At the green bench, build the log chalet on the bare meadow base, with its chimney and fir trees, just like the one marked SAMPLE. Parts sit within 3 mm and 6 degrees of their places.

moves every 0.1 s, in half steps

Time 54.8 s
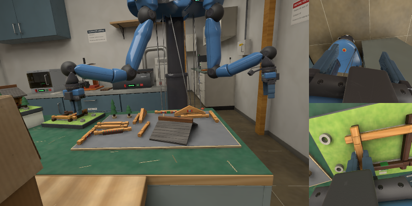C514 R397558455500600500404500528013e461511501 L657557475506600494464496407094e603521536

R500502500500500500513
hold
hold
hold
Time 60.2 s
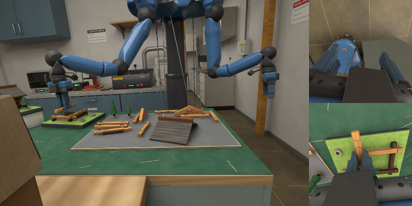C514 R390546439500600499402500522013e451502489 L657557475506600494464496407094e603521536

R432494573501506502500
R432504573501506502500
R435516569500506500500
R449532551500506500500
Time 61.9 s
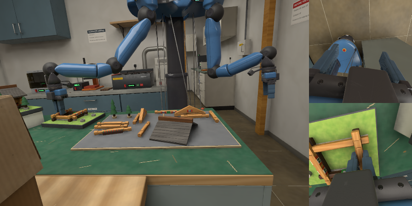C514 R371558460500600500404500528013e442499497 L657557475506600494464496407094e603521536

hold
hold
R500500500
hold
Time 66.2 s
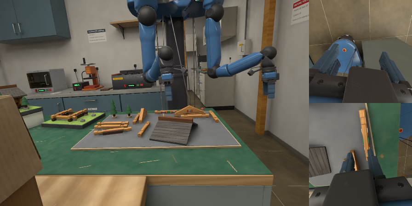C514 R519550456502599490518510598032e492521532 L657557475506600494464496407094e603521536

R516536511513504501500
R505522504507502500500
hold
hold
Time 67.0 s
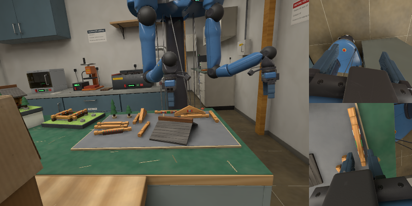C514 R520556458500600499519501598032e492521530 L657557475506600494464496407094e603521536

R474536504503498501500
R479536504
R490532504500500500486
R498522501
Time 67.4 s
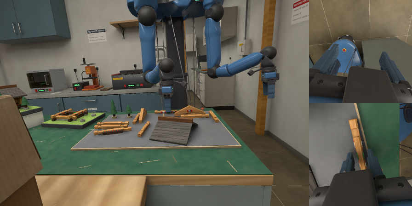C514 R516564459500600500518500598032e492521533 L657557475506600494464496407094e603521536

R500512500
R500506500
R500502500
hold
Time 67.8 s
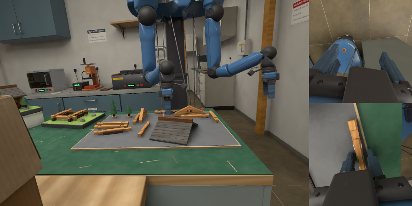C514 R516566459500600500518500598032e492521534 L657557475506600494464496407094e603521536

hold
hold
R500498500500500500482
hold
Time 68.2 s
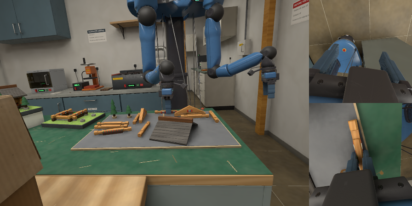C514 R516566459500600500518500598013e492521534 L657557475506600494464496407094e603521536

hold
R500500500
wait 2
R500486500497500499500
R498468497
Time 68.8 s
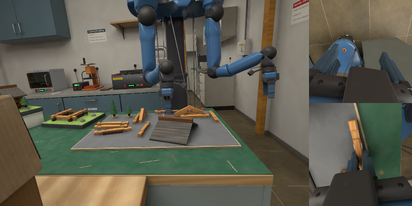C514 R516564459500600499519501598013e492521534 L657557475506600494464496407094e603521536

R485450488494500499500
R471438476492500498500
R447446460490500499500
R424462446489502502500
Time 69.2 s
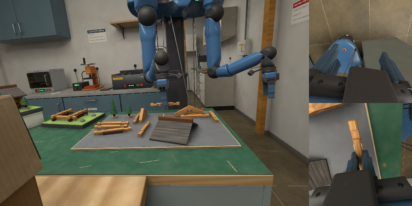C514 R509553454502600494518506598013e493521531 L657557475506600494464496407094e603521536

R410472443490502504500
R402478446492502505500
R400480449492502505500
R399478455493502507500
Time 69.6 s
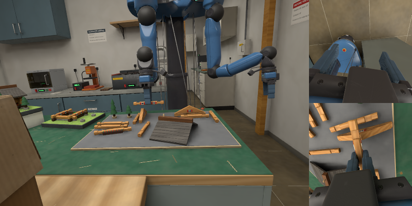C514 R488547442499599487520513597013e494521522 L657557475506600494464496407094e603521536

R397478463495504508500
R394478470495504508500
R392478478495502508500
R390476486495502508500
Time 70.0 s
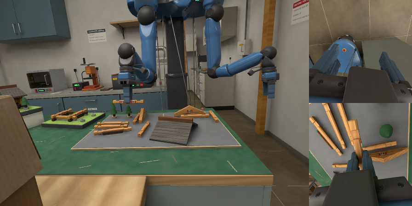C514 R465542435495598483521518596013e491520513 L657557475506600494464496407094e603521536

R390476494496504509500
R390476501496504509500
R390476512498504508500
R392476520499502510500
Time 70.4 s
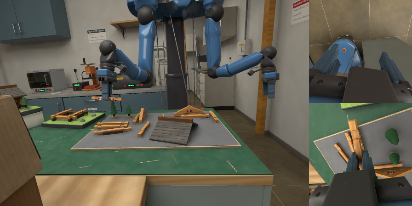C514 R440537435489597481523522595013e483519506 L657557475506600494464496407094e603521536

R395476528499502510500
R396478537501504509500
R398478545501504509500
R403478552503504508500
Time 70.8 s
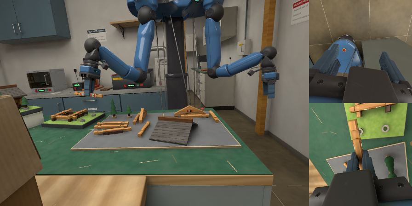C514 R417532443482596481523523594013e475517504 L657557475506600494464496407094e603521536

R404482558504504507500
R407492563506504506500
R415510568508502502500
R424530567511502495500
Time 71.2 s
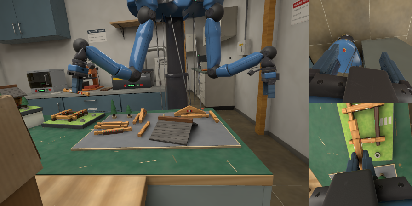C514 R397530457479597485525520595013e466514505 L657557475506600494464496407094e603521536

R440558559515502486500
R457578548518502479500
R477582531515502479500
R493572516512500481500
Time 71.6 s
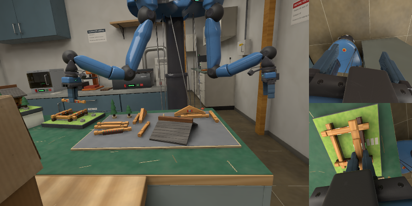C514 R387546468493600496528505596013e459512505 L657557475506600494464496407094e603521536

R501550506506500487500
R502526503503500493500
R501510502
R500502500502500499500
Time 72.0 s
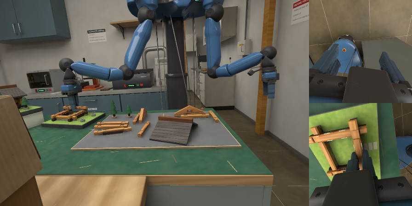C514 R387553469499600500528500596013e457511505 L657557475506600494464496407094e603521536

hold
R500500500
hold
R500502500
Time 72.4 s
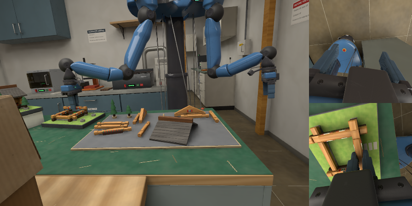C514 R387554469500600500528500596013e457511505 L657557475506600494464496407094e603521536

R499506498
R500510500
R500510500
R500510500
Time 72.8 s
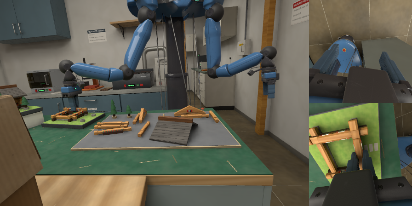C514 R387556469500600500528500596013e457511505 L657557475506600494464496407094e603521536

R500510500
hold
hold
R500500500
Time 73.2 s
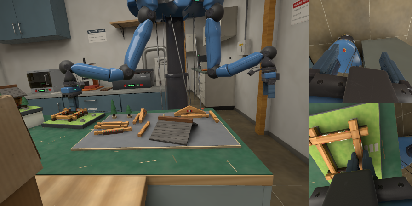C514 R387556469500600500528500596013e457511505 L657557475506600494464496407094e603521536

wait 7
R500500500500500500513
hold
hold
hold
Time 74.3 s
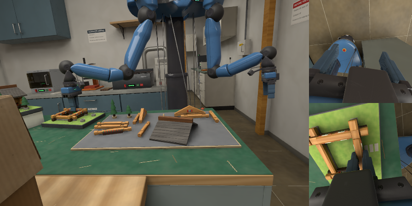C514 R387556469500600500528500596013e457511505 L657557475506600494464496407094e603521536

hold
hold
R500496500
R500486500
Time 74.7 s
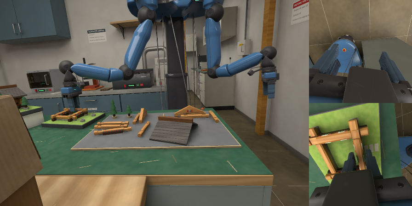C514 R387556469500600500528500596026e457511505 L657557475506600494464496407094e603521536

R505476497
R521462484498498501500
R540458470
R560470453498496504500
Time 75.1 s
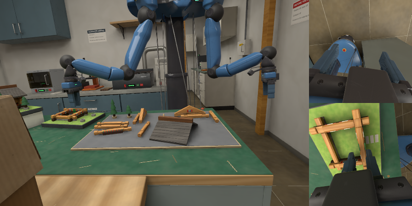C514 R391549465499600499527501596026e459511504 L657557475506600494464496407094e603521536

R574484442497494507503
R581498437498494504500
R581506437497494499500
R581510437499494498500
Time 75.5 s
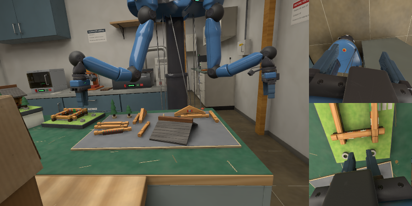C514 R409547451496600498522503597029e468514502 L657557475506600494464496407094e603521536

R579512438501494497500
R580512440501494497500
R582512439501494497500
R584510438502494496500
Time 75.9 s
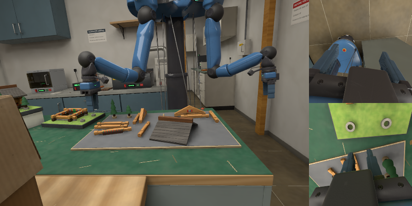C514 R427550438497600498518502598029e475515499 L657557475506600494464496407094e603521536

R582510439504496495500
R579512438502496496500
R578512439499494498500
R567512449499494498500
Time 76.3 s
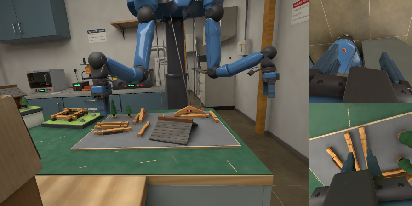C514 R445553424499600500514500599029e479514493 L657557475506600494464496407094e603521536

R553512460499496498500
R533510474
R518508487
R507504496
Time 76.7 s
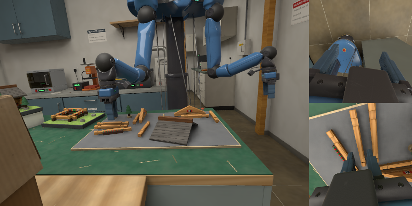C514 R453555417500600500512500599029e481514490 L657557475506600494464496407094e603521536

hold
R500500500500498500500
R500498500
hold
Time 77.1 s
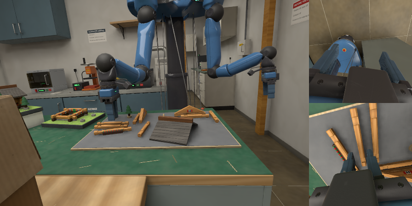C514 R453555417500600500512500599029e481513490 L657557475506600494464496407094e603521536

hold
R497502502
R488516503500502500500
R479530504
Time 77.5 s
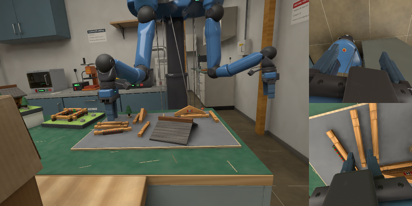C514 R452557418500600500512500599029e481514490 L657557475506600494464496407094e603521536

R479538504
R488540503500500500489
R495530503
R498518501
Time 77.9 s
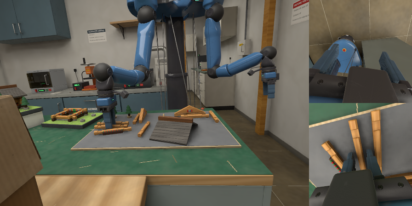C514 R449565418500600501512499599029e480514491 L657557475506600494464496407094e603521536

hold
hold
R500500500498500501482
hold
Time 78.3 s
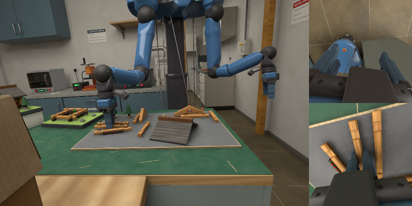C514 R449566418500600500512500599013e481514491 L657557475506600494464496407094e603521536

hold
hold
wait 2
R497488499
R488474500500502500500
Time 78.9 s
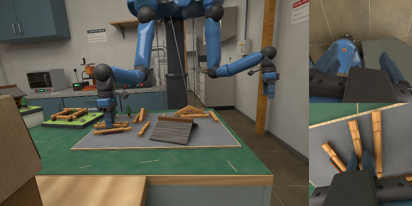C514 R448564418499600500513501599013e480514491 L657557475506600494464496407094e603521536

R462468500
R436468503500504500500
R413472508502506499500
R399476512500506500500
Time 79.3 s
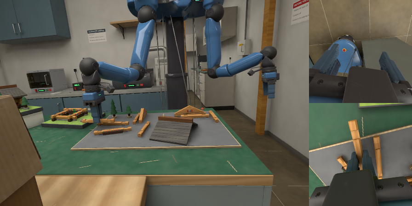C514 R436558419500600500516500599013e474511488 L657557475506600494464496407094e603521536

R397478520500506500500
R397480527501506502500
R399480535501506502500
R403480542500506500500
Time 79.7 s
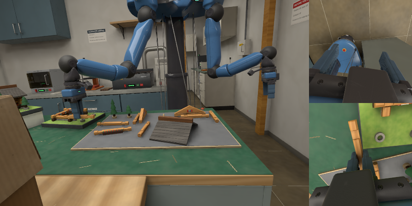C514 R410553426500600500521500598013e463506486 L657557475506600494464496407094e603521536

R409482550498506501500
R410484556499506503500
R414486563501506502500
R419492567500506500500
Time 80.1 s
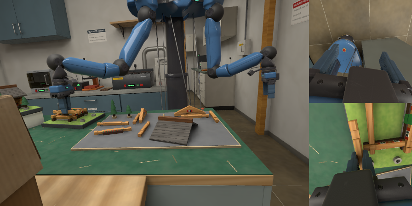C514 R390550439500600500525500597013e453503489 L657557475506600494464496407094e603521536

R434502560500506500500
R451510550501504502500
R472516531501502502500
R490516514
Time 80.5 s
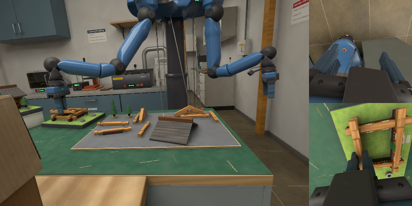C514 R381553448500600500528500596013e448501493 L657557475506600494464496407094e603521536

R498508504
R500502500
R500500500
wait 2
R500502500
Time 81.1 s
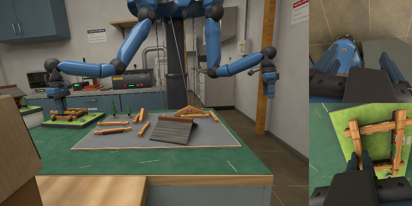C514 R381554449500600500528500596013e448501493 L657557475506600494464496407094e603521536

R500506500500502500500
R500508500
R500510500
R500512500
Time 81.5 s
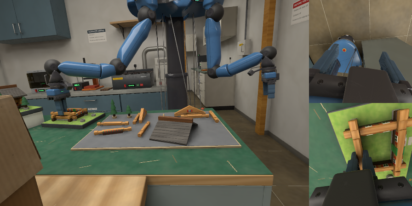C514 R381555449499600500528500596013e448502493 L657557475506600494464496407094e603521536

R500510500
hold
R500504500
hold
hold
R500500500
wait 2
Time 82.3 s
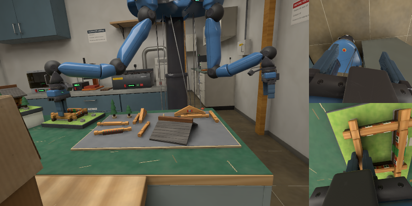C514 R381556449500600500528500596013e448502493 L657557475506600494464496407094e603521536

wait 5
R500500500500500500513
hold
hold
hold
R500496500
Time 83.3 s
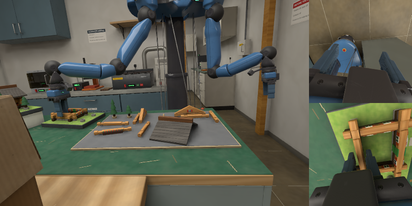C514 R381556449500600500528500596026e448502493 L657557475506600494464496407094e603521536

R500482500
R500472500
R500482500
hold
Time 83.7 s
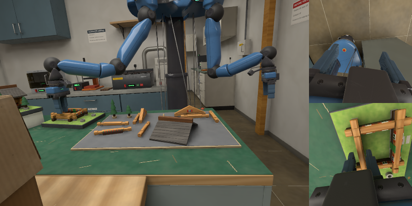C514 R381552449499600500528500596026e447501493 L657557475506600494464496407094e603521536

hold
R500498500 L500498500
R501488502e500488500 L500488500e498488501
R501470502e500470500 L500472500e498470501
R500458500e500458500 L501458502e498458501
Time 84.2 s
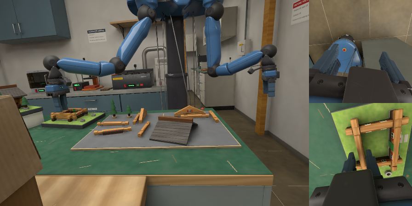C514 R381549449500600500528500596026e447498493 L657554475506600494464496407094e603518536

R500454500e499456498 L501454502e500458500
R501456502e500458500 L500456500e500460500
R500464500e500460500 L500464500e498460501
R500482500e500476500 L500482500e497476502
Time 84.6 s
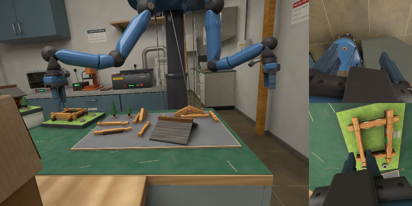C514 R381540449500600500528500596026e447489493 L657544475506600494464496407094e603509536

L500496500
hold
hold
hold
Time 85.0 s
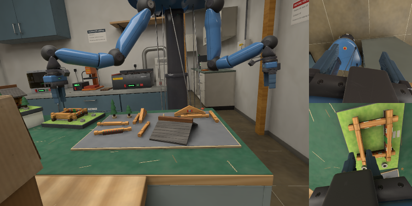C514 R381539449500600500528500596026e447488493 L657544475506600494464496407094e603508536

R507488500500498500506
R519478500500494500500
R545478496500488500500
R570482494500482500500
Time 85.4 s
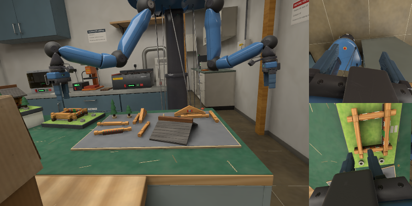C514 R386536448499600500524500597032e451491494 L657544475506600494464496407094e603508536

R590490493500476500500
R602500490500472500500
R607506490498470501500
R605508491497470502500
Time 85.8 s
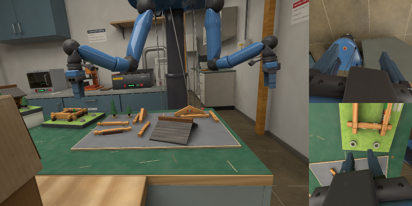C514 R410535446498600498500502600032e465499498 L657544475506600494464496407094e603508536

R605510491497470502500
R605510491497470502500
R605510491497472502500
R607510490498472501500
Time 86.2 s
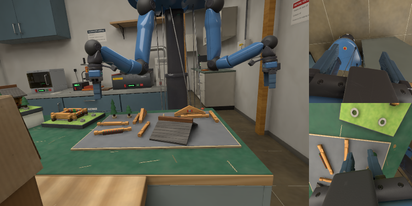C514 R434537444496600495478504598032e480505506 L657544475506600494464496407094e603508536

R607510490500470500500
R605508491500470500500
R605508491501472497500
R607510490501472497500
